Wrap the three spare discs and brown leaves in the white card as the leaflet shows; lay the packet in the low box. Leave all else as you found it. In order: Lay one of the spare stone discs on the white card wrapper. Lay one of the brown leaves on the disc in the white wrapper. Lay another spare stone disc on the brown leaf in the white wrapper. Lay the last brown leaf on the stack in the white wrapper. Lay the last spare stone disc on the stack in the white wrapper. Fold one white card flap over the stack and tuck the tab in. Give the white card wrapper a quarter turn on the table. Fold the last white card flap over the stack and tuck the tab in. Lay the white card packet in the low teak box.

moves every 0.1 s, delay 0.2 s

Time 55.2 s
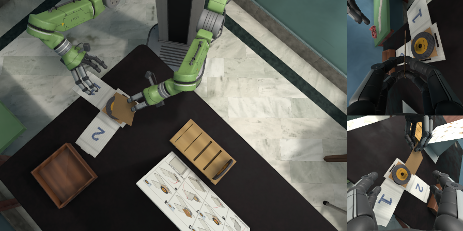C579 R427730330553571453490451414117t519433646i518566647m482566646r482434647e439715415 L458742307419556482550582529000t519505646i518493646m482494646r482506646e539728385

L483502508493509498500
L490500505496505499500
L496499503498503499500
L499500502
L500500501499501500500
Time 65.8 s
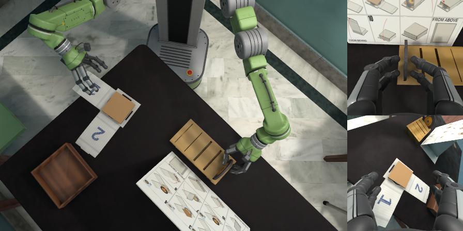C579 R427731330553570452490450414117t519433646i518566647m482566646r482434646e439715416 L557752244449571451430500572020t519518647i518482647m482481646r482518647e572703351

Lt500494499i500506499m500505500r500495500
Lt500495500i500506500m500505500r500495500
Lt500496500i500505500m500505500r500495500
Lt500501500i500501500m500505500r500495500
Lt500501500i500500499m500505500r500495500
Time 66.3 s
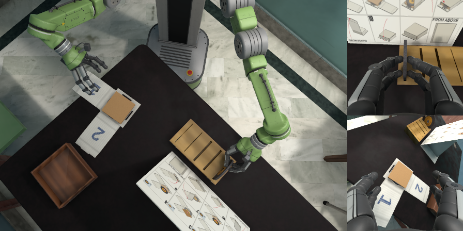C579 R427731330553570452490450414117t519433646i518566647m482566646r482434646e439715416 L557752244449571451430500572004t519510647i518489647m482488646r482511647e572703351

Lm500502500r500499500
Lt500494498i500508497m500506497r500493497
Lt500490496i500515494m500512494r500487493
Lt500487495i500519492m500516492r500482491
hold
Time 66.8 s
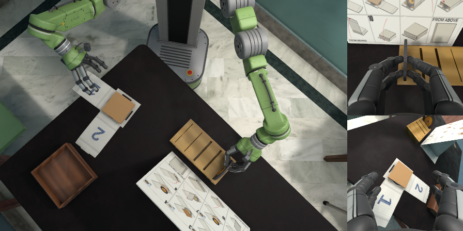C579 R427731330553570452490450414117t519433646i518566647m482566646r482434646e439715416 L557752244449571451430500572002t519509647i518491646m482491646r482509647e572703351

Lt500489495i500517492r500484492
hold
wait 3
L500498502
L500493502
L500486501
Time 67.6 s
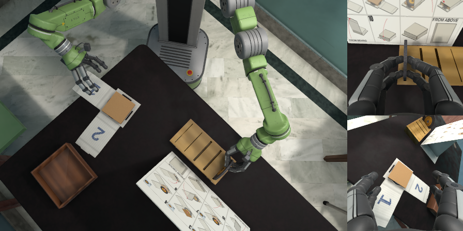C579 R427731330553570452490450414117t519433646i518566647m482566646r482434646e439715416 L557752244449571451430500572001t519509647i518491646m482491646r482509646e572703351

L499476502
L497467503501500501500
L491466507503500504500e498489499
L482472512505499506500
L471484519507499507500
